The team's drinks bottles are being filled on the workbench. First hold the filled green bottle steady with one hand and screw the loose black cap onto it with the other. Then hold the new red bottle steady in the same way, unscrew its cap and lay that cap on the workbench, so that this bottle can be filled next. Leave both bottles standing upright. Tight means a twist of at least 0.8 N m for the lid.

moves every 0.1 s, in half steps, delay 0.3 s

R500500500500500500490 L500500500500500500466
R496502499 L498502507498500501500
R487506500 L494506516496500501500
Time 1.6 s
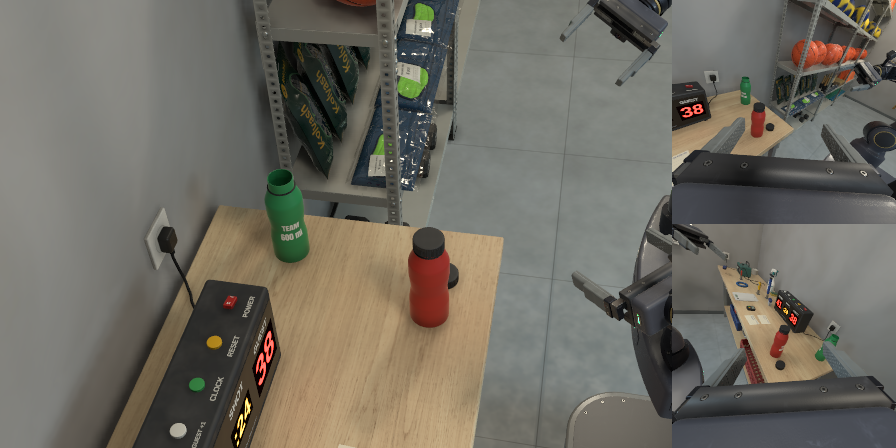C545 R589728568429530437430462561110e703706577 L574725454458529586587488547110e667697439

R465518502496502499500 L486520546488502501500
R438532501493504498500 L476538582478506502500
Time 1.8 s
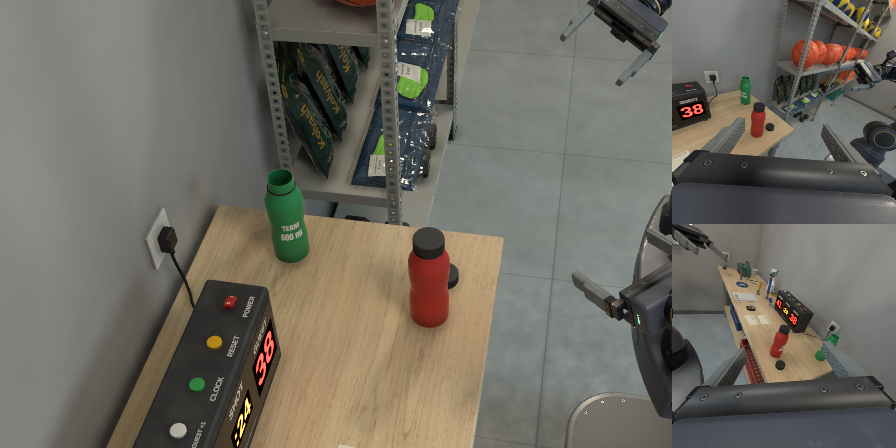C545 R589728568429530437430462561110e703706577 L574725454458529586587488547110e667697439

R409548504491506496500 L465554616466508506500
R390558503489508497500 L458568635460510505500
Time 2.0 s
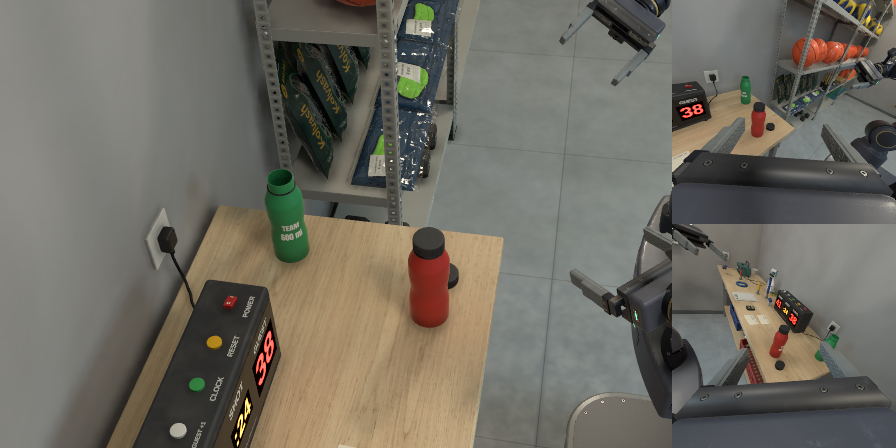C545 R587729567429530437430462561100e702705577 L573726456458530585588489547107e668698439

R384562503489510497500 L456574636458512506500
R380564502489510497500 L456578634456514505500
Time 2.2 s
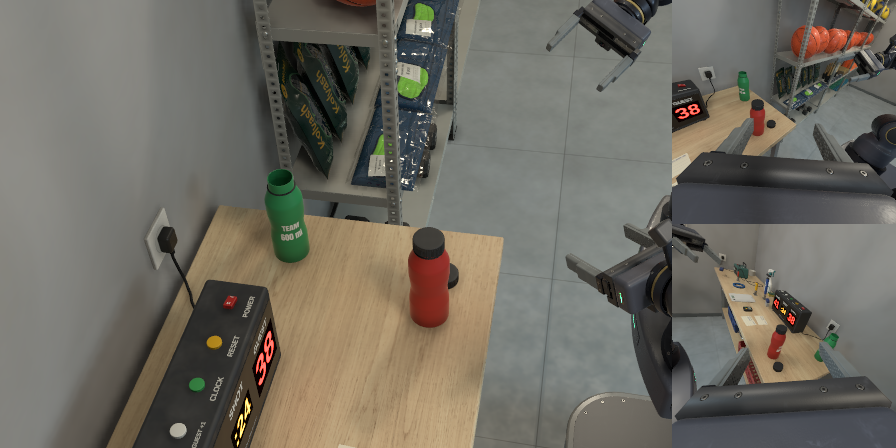C545 R580733568428529437431465563100e697702580 L571730466460538583589495545079e668698439

R378564502489510497500 L455580626456516505500
R380564502487508500500 L456580613457518504500
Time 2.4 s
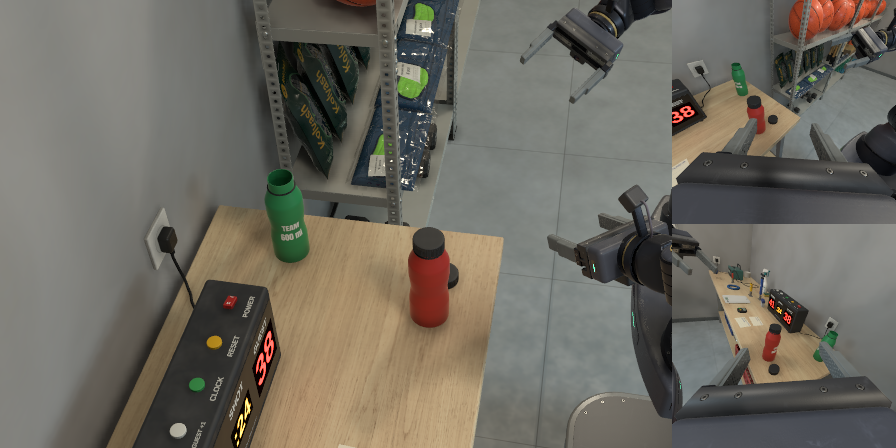C545 R571737568427527437432467565100e686697585 L567735476461546580590501543076e667697439

R390558503489508499500 L460572597463518502500
R405548503489508499500 L465562581469516501500
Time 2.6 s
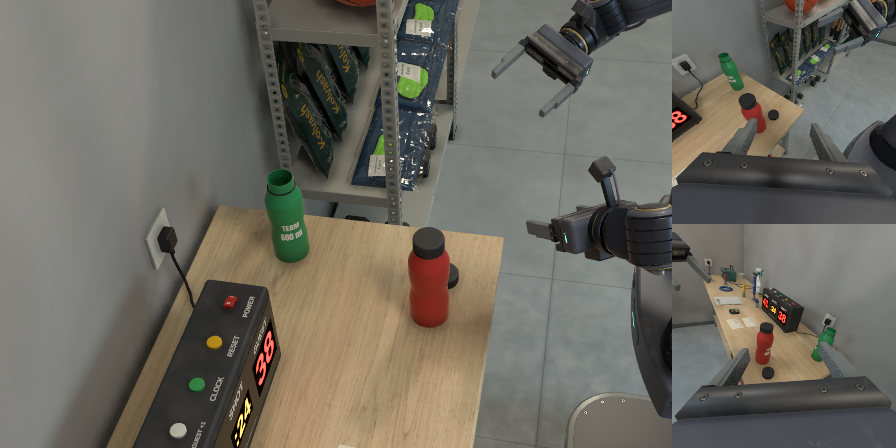C545 R556745568425525439434472570100e669691587 L562745493465561571593511536076e660694437

R419540501492506500500 L470552567473514502500
R419542501492506500500 L468552563473516502500e331518478
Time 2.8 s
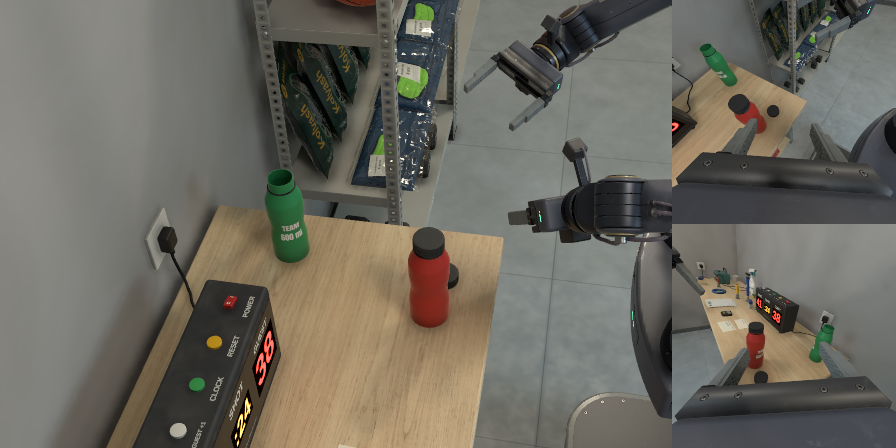C545 R544752568424523440435476572100e650688585 L557754505469571564595517528076e647690436

R407548502489506499500 L463562567469518501500e316530504
R399552502489508499500 L461572568466520497500
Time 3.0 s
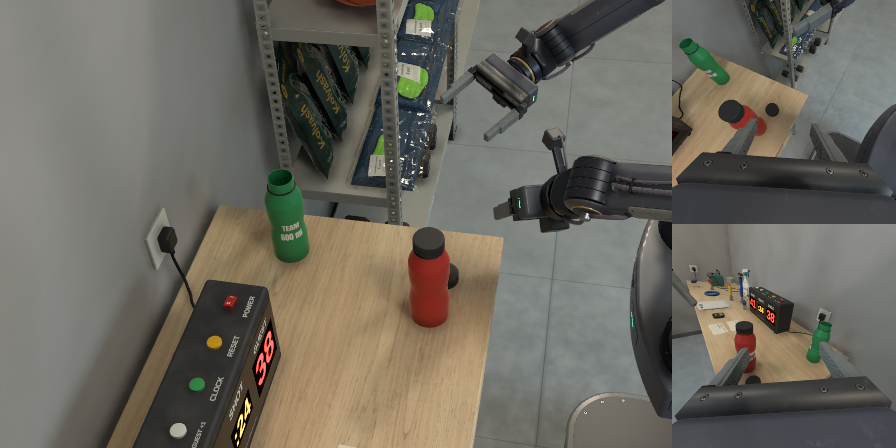C545 R534757568423522441437479575100e635689584 L554760512472577557596519521076e631688434

R390558503487508500500 L456580565463522496500
R388558501487508500500 L454584557463524496500
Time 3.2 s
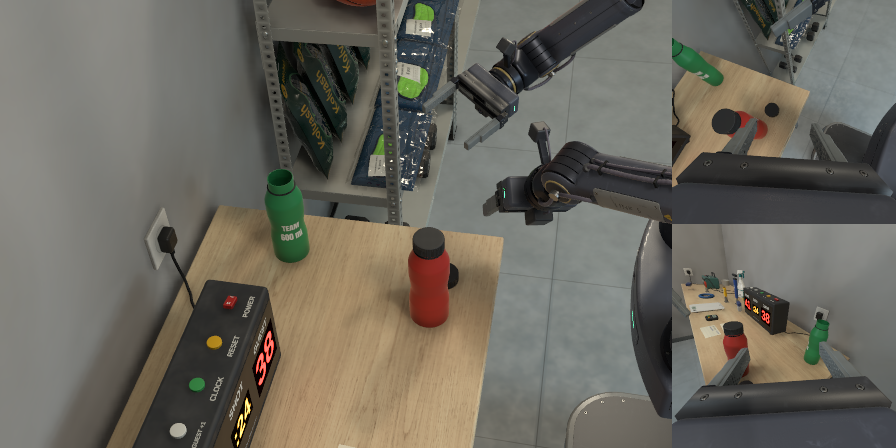C545 R528760568422521441438480576100e624691583 L551764517475581553597521515076e614689431

R384562503487508498500e392582494 L454588551463526494500
R382562503487508498500e400590492 L453590545463528494500
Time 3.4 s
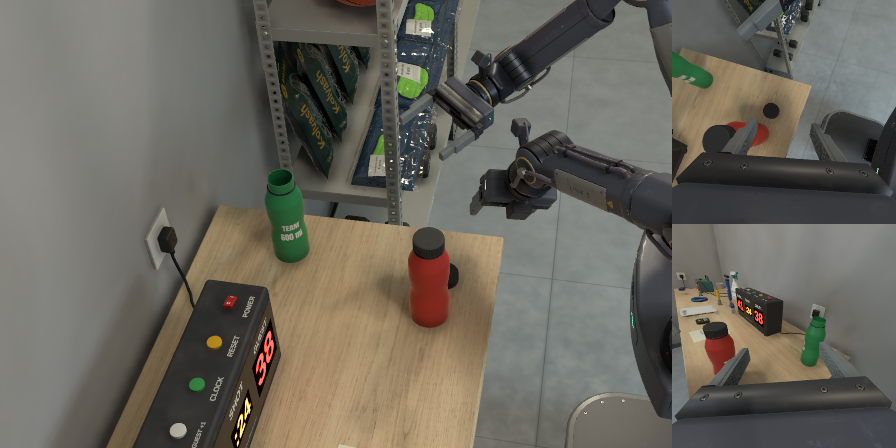C545 R514768569420519443440484578100e611696582 L546774526480589542598520503076e596693435

R384562501487508500500e409598495 L454588534464528492500
R390556501487508500500e422598498 L458584527466526491500
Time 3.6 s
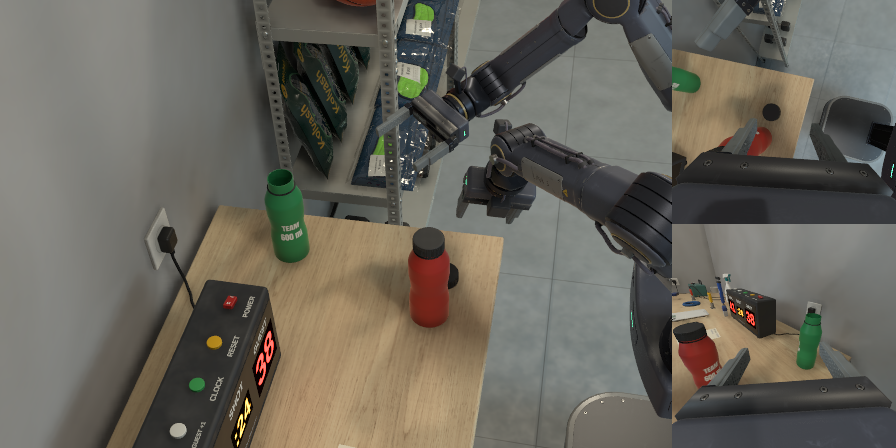C545 R505772569419517443441487580100e600703582 L542780531484593534598519495076e582698443

R404548501489506499500e437594498 L461574518472522489500
R425538501492504500500 L470560511479518492500
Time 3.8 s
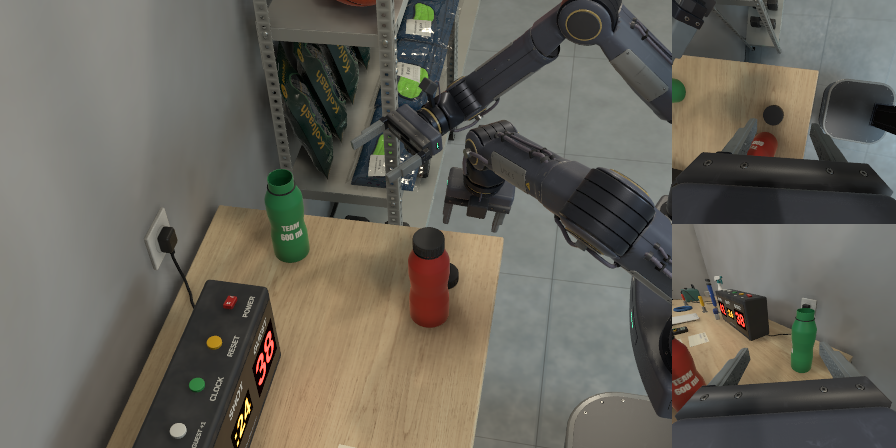C545 R493779569418515444443492582100e590712581 L537790536490597523597515482076e570705454

R454522501494504500500 L482536503486510496500
R479506500 L494516500493506498500
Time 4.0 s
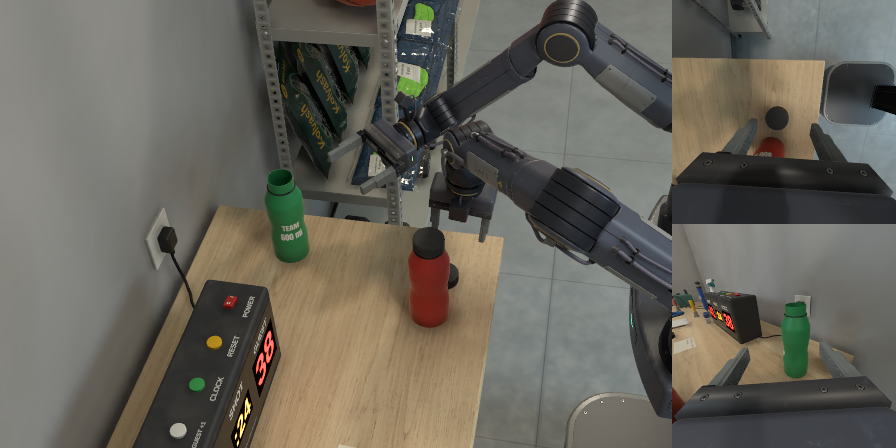C545 R478787569417512446445497584100e582722581 L531801539496600509595506469076e562712464

R496498499 L499502498
R500498500
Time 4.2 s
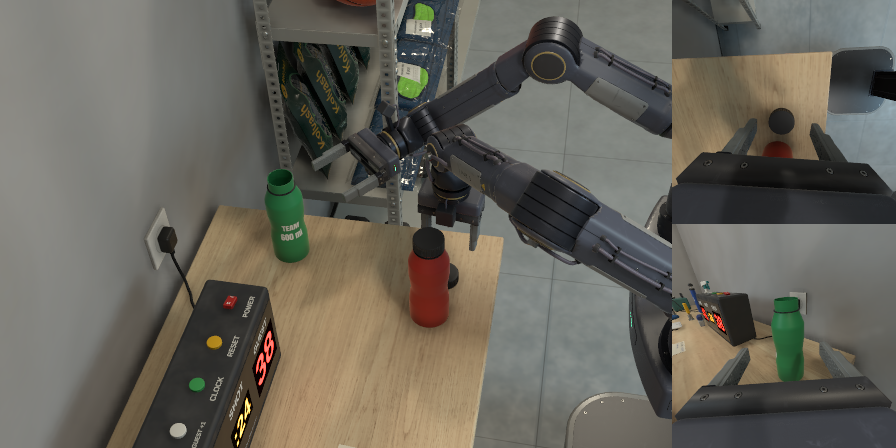C545 R473791569416511446446499584100e577731581 L528806540499600503594502465076e558719470

hold
hold
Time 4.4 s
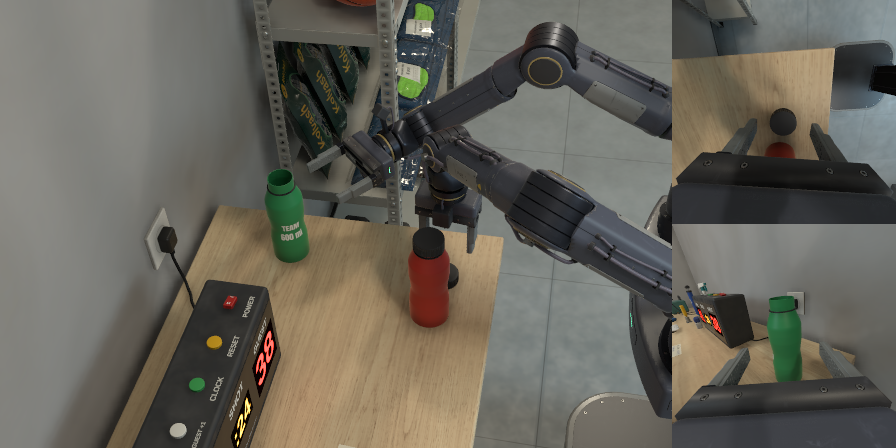C545 R470792570416510447447500585100e575734581 L527808540500600500593500462076e557721473

hold
hold
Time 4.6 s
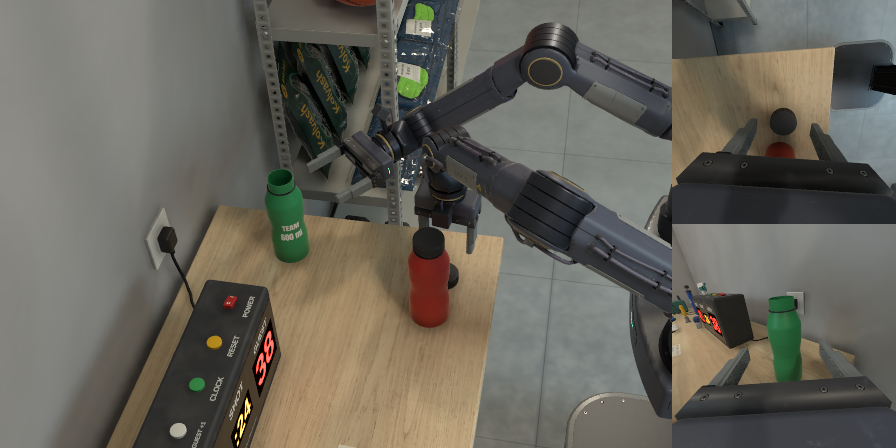C545 R470792570416510447447500585100e575734581 L527808540500600500593500462076e557721473

R503496497 L504498499
R503494497
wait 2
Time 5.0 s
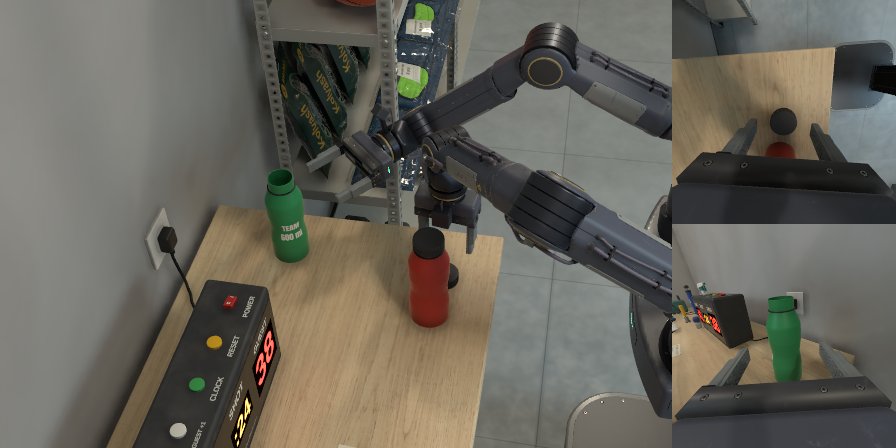C545 R470792570416511447447500585100e575734581 L527808540500600500593500462076e557721473

hold
R496500495 L501502498
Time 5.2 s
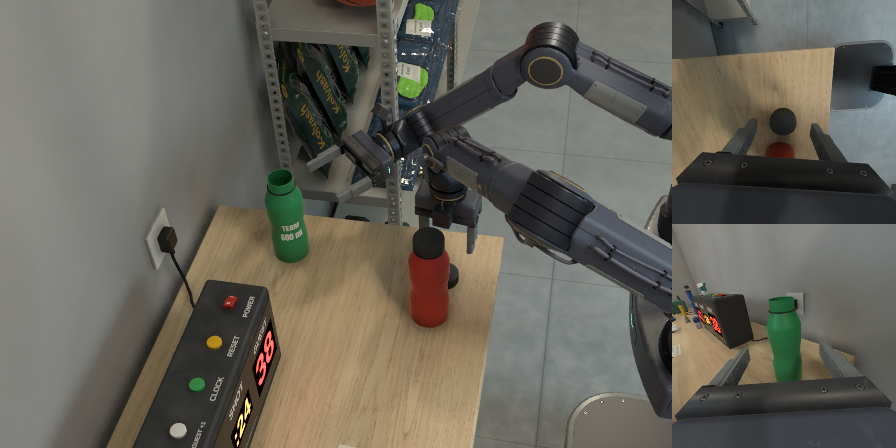C545 R470791570416510447447500585100e575734581 L528808540500600500593500462076e557721473

R489500491 L501506496
R471502479 L500520492
R456504469 L497532488
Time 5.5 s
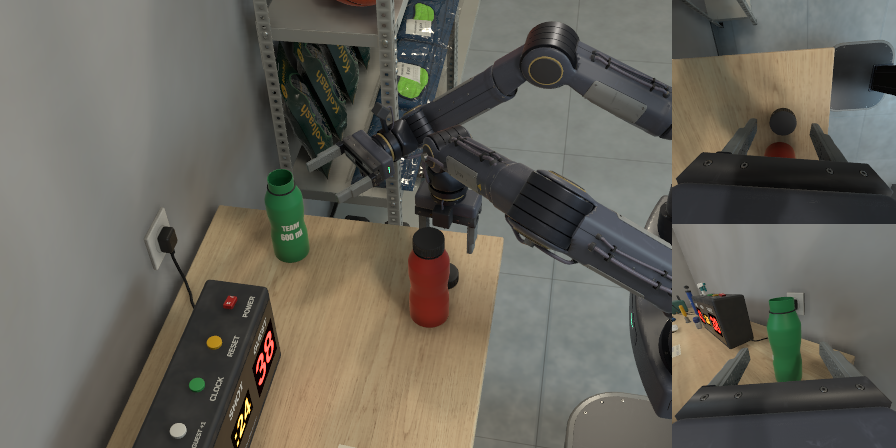C545 R470791570416511447447500585100e575733581 L528808540500600500593500462076e557721473

R443506460 L496544485
R438506458 L496546485e484524496
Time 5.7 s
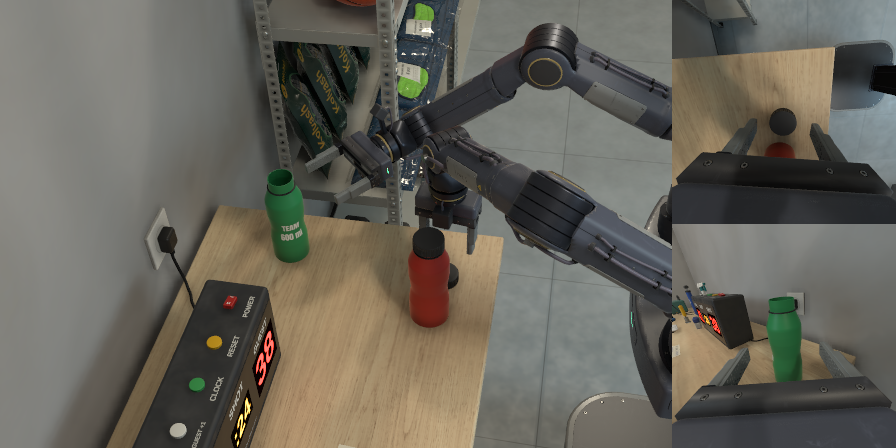C545 R469792569416511447447500585100e575734580 L528808540500600500593500462076e557721473

R438506458 L497546484e484524494
R441506461 L497544484e485522498
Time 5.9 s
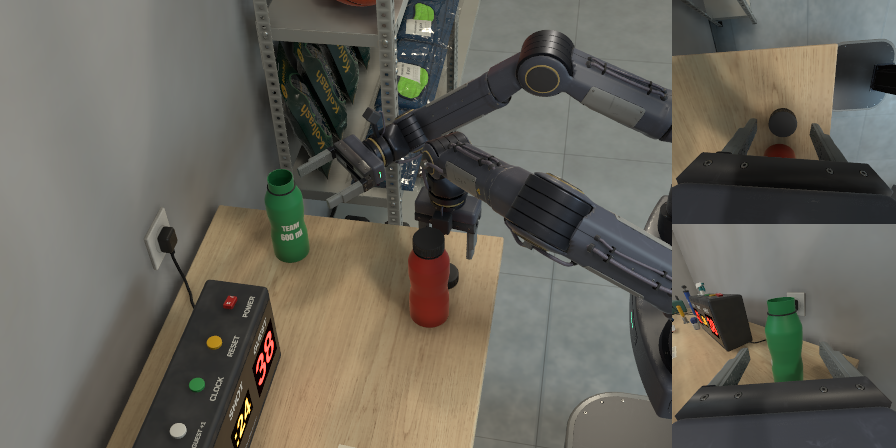C545 R464792566416511447447500585100e573738579 L527812539500600500593500462076e556722473

R451504468 L497536488e489518499
R464504477 L497526490e492516500
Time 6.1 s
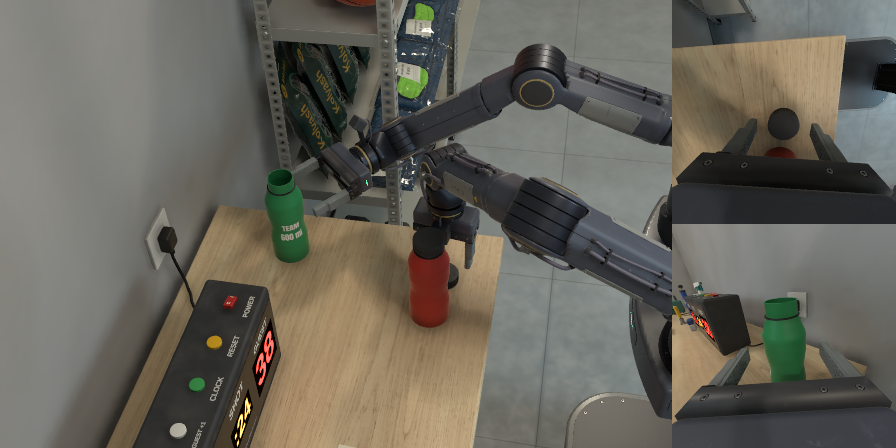C545 R457793562416511447447500585100e570743576 L526817537500600500593500462076e555724472

R485500490 L501510496e496510501
R497498497 Le498504501
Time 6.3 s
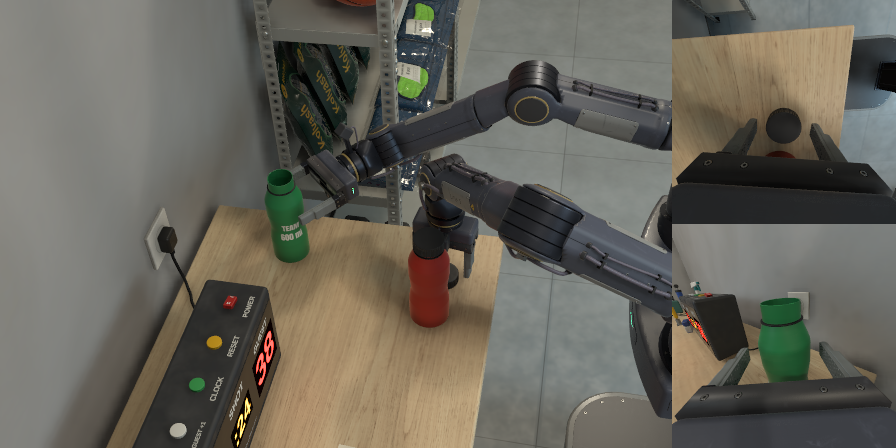C545 R451794558416511447447500585100e568750573 L526821536500600500593500462076e553726472

hold
R504498499501500502460 L502498499501500502460
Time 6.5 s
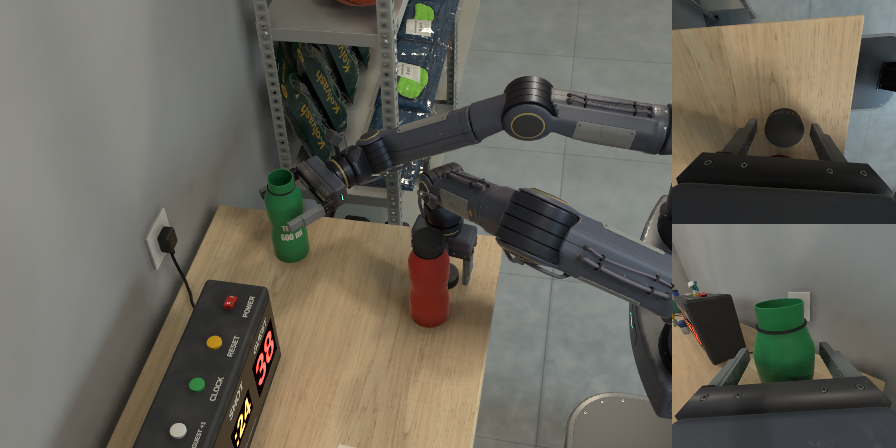C545 R446795555416511447447500585100e566756572 L525824535500600500593500462076e553728472

R502498499500500500460 L502500499500500500460
R502498499500500500460 L500500500500500500460
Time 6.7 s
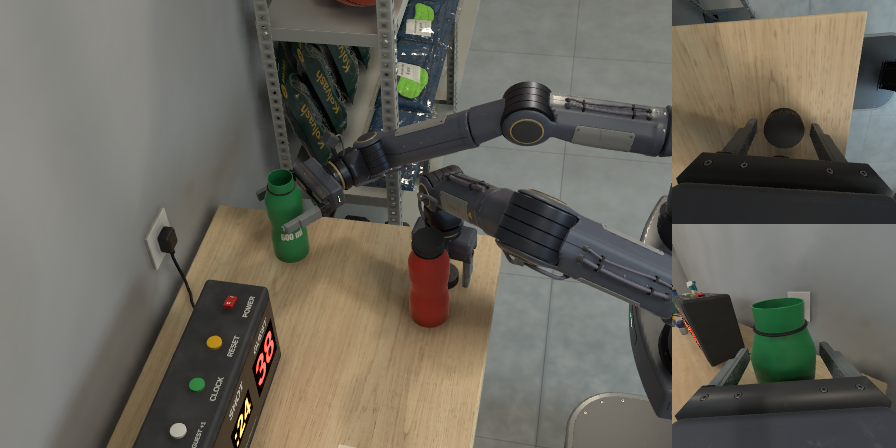C545 R445795555416511447447500585100e566757571 L525825535500600500593500462076e553728472

hold
R504498499500500500460 L502498499500500500460
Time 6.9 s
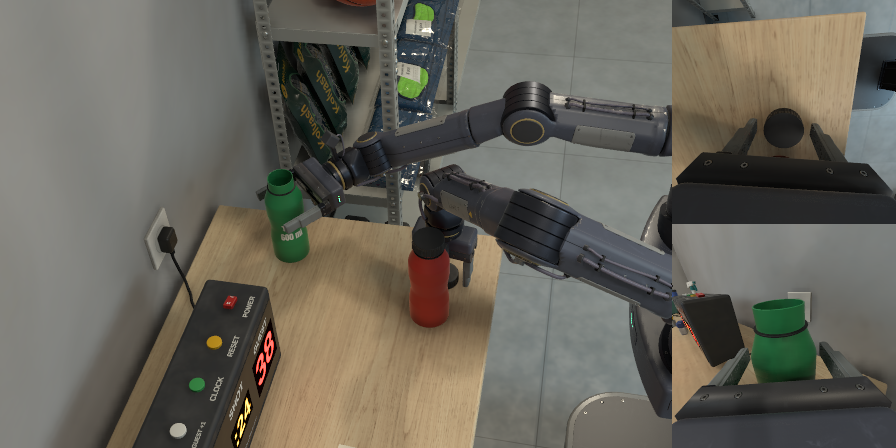C545 R445795555416510447447500585100e566757571 L525825535500600500593500462076e553728472

R504498499500500500460 L504498499500500500460
R504498499500500500490 L502498499500500500490
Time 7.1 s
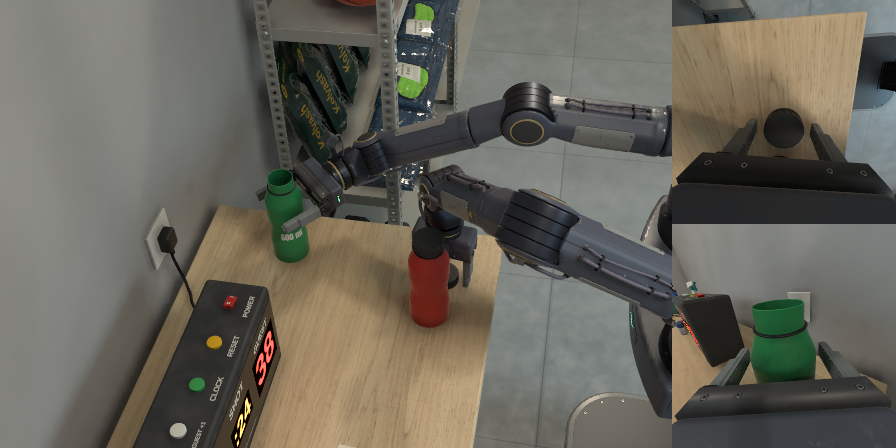C545 R445794555416511447447500585091e566758571 L525825535500600500593500462072e553728472

R504498499500500500490 L502498499500500500490
R504498499500500500490 L502498499500500500490
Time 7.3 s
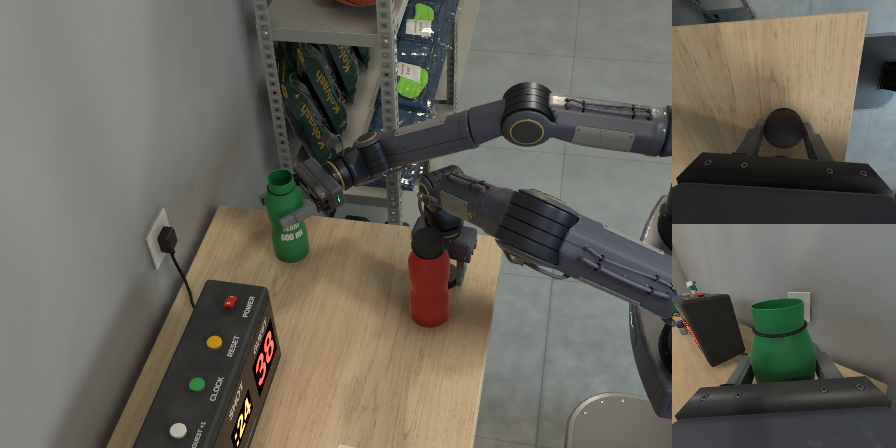C545 R445795555416511447447500585069e566758571 L525825535500600500593500462053e553728472

hold
hold
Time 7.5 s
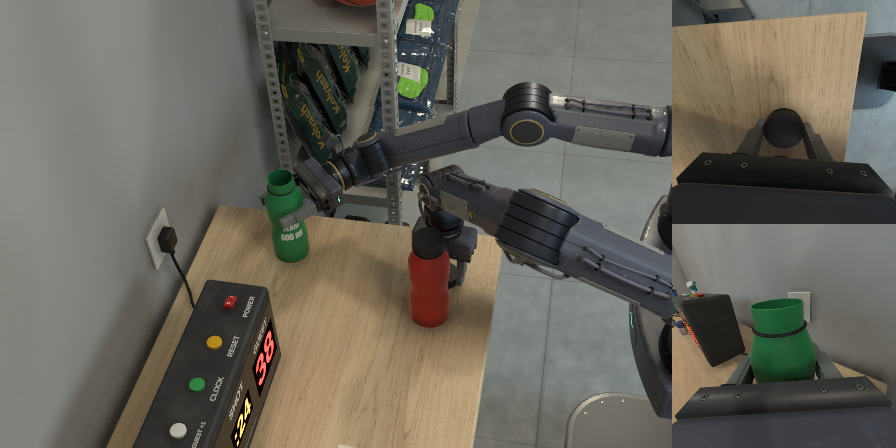C545 R445795555416511447447500585069e566758571 L525825535500600500593500462052e553728472

hold
hold
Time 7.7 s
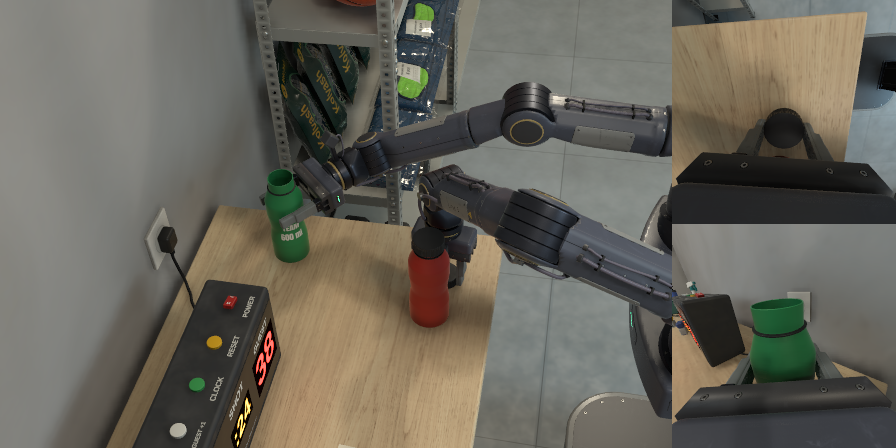C545 R445795555416511447447500585069e566758571 L525825535500600500593500462052e553728472

hold
hold
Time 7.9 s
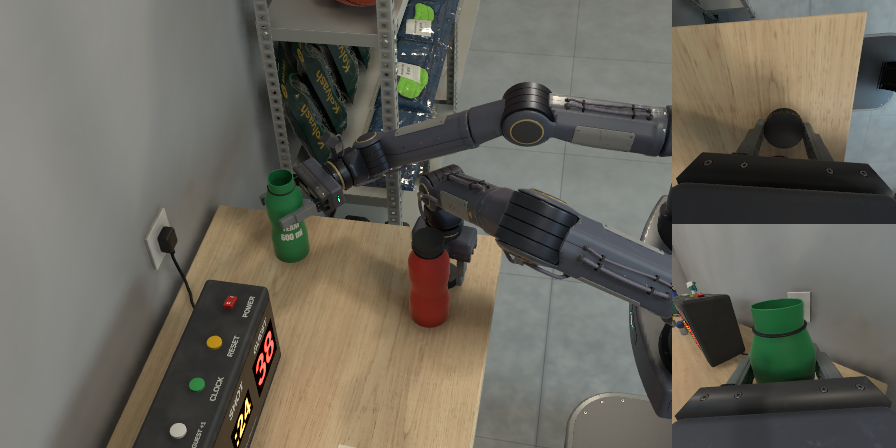C545 R445795555416510447447500585069e566758571 L525825535500600500593500462052e553728472

hold
R506498498
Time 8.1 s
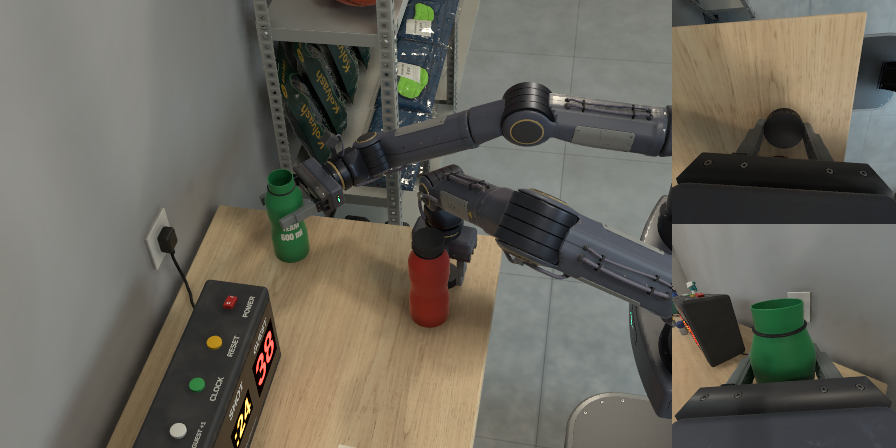C545 R445795555416510447447500585069e566758571 L525825535500600500593500462052e553728472

hold
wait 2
R510490499
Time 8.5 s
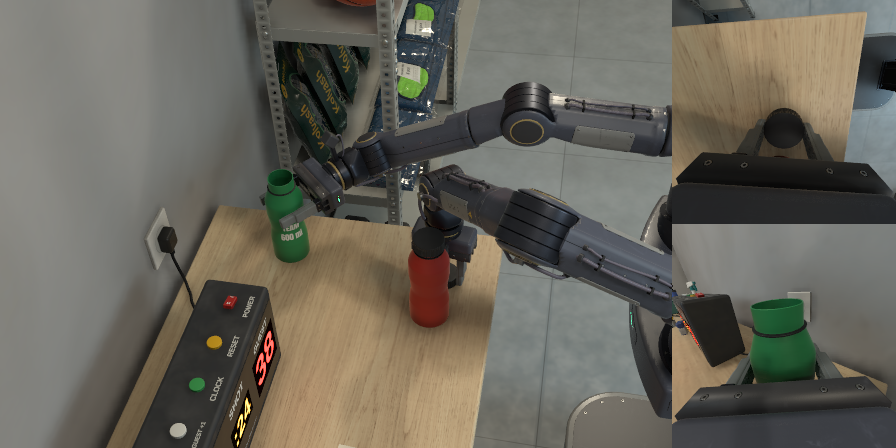C545 R445795555416510447447500585069e566758571 L525825535500600500593500462052e553728472

R520484498500498500500 L502496499
R545482497500496500500 L502484501
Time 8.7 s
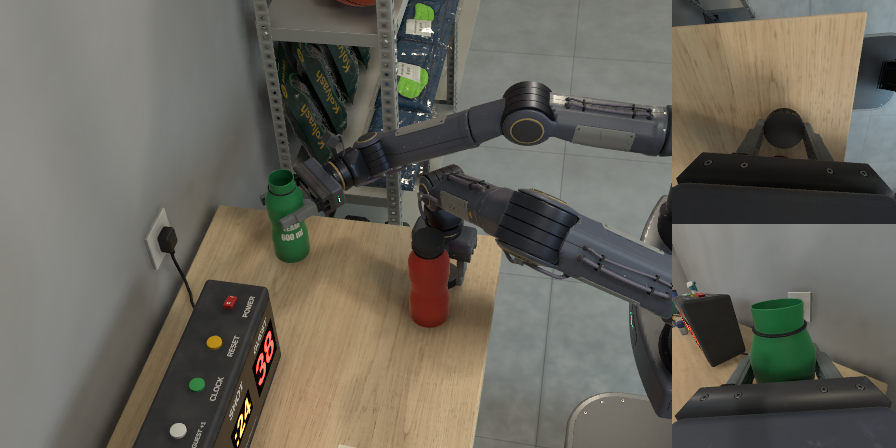C545 R446795555416510447447500585069e566757571 L525825535500600500593500462052e553728472

R569488494501494502500e518426505 L505466503
R593490490501492502500e525416507 L506428505
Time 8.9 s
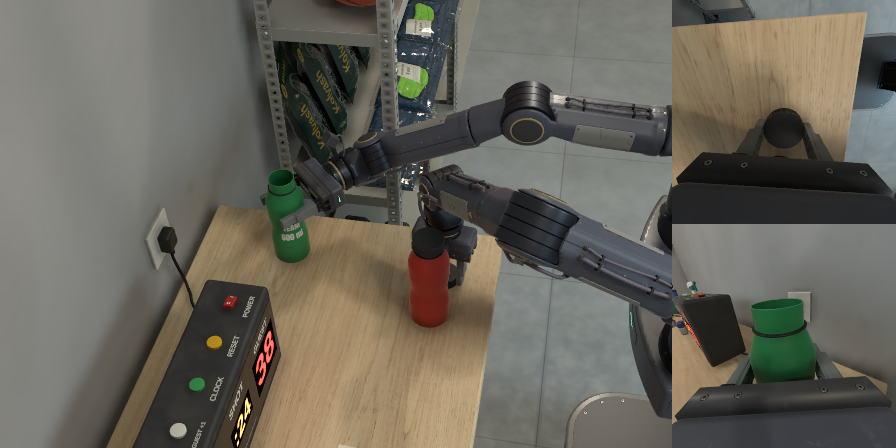C545 R446795555416510447447500585069e566756571 L525825535500600500593500462052e553728472

R604494491501490502500e529424512 L506394507
R609492489500490500500e532428516 L505370509
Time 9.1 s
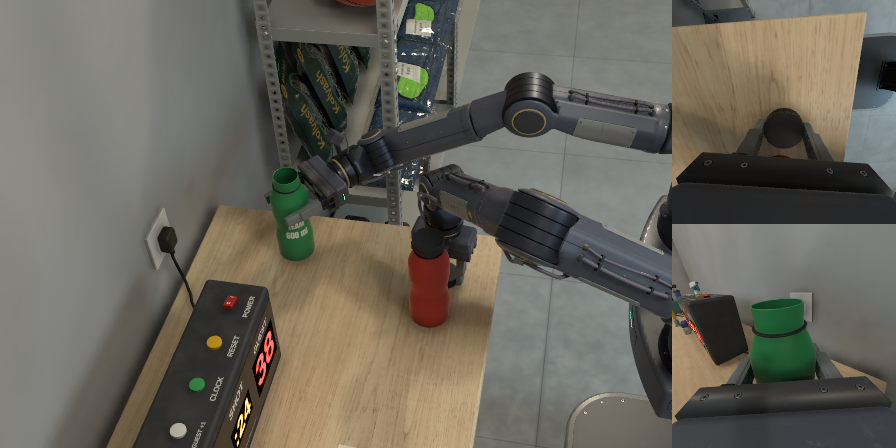C545 R448794555416511447446500584069e568751572 L525825535500600500593500462052e553727472

R612496490500490500500e534436515 L505364511
R610494491500490500500e532446516 L503364512500498500500
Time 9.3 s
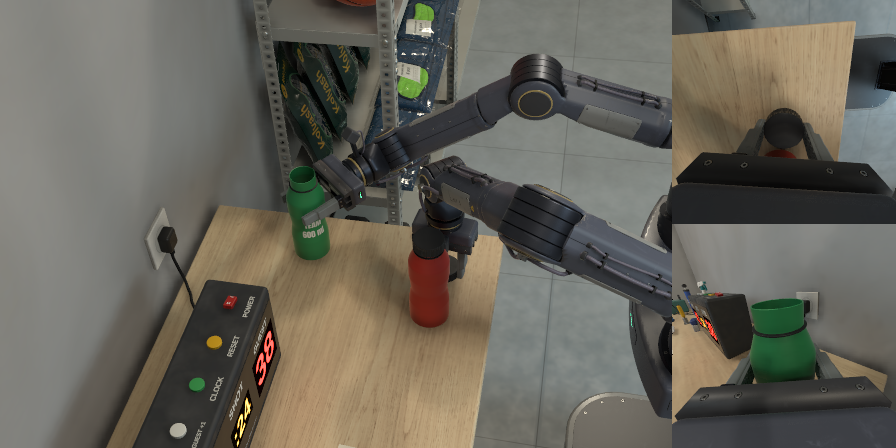C545 R456793554417511445445500583069e570741573 L526820535500600500593500462052e554724471

R608496491501490502500e532452516 L499370517498496501500
R610496491501490502500e532456516 L482382539498488501500
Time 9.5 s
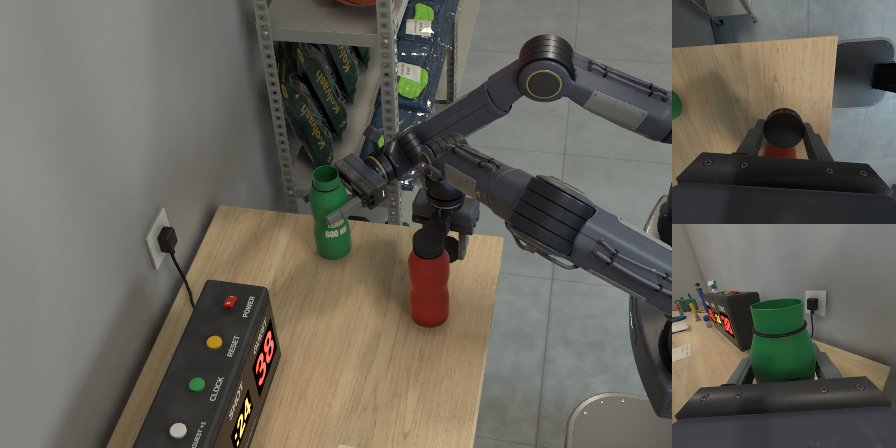C545 R469793553419511442442500581069e574733574 L526805536500600500593500462052e558719469

R604496491500490500500e529464514 L467414558500480500500
R588498493500492500500e524472512 L449450567500478500500
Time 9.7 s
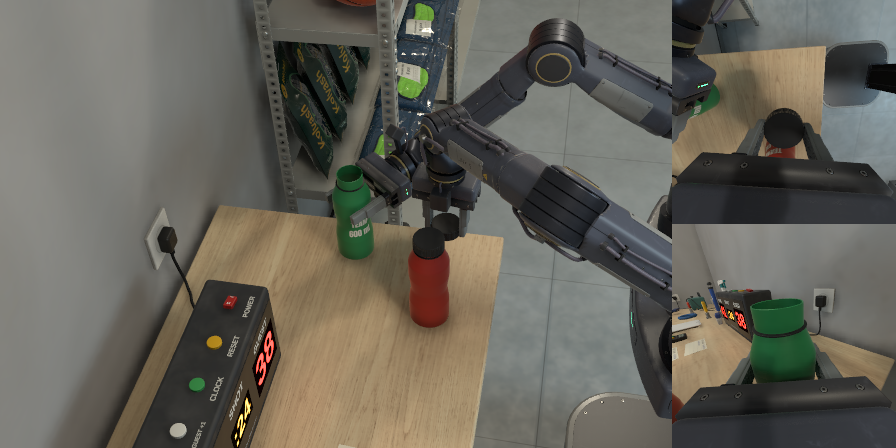C545 R480793552421511440439500579069e577727576 L526791538500600500593500463052e561715469

R571498494501492502500e517480510 L440480565501480502500
R546502495 L451498548499484502500
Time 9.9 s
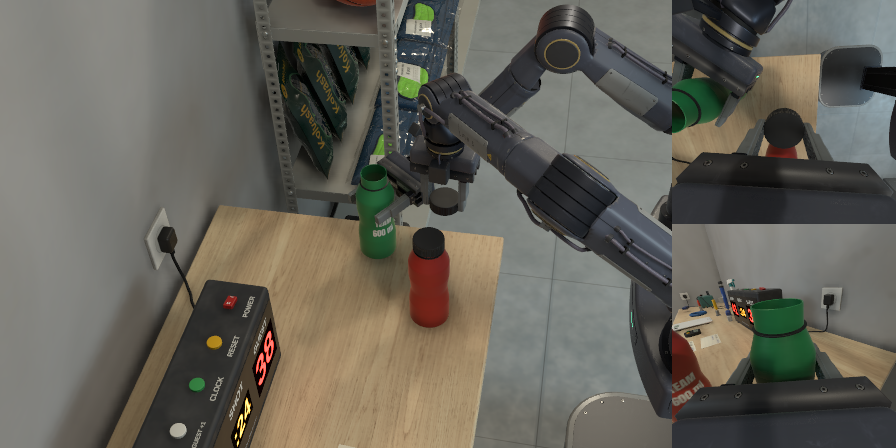C545 R492793551423511437437500578069e581722577 L525778541500600500594500466052e563713473

R522506498 L474504524
R510508497 L490502507
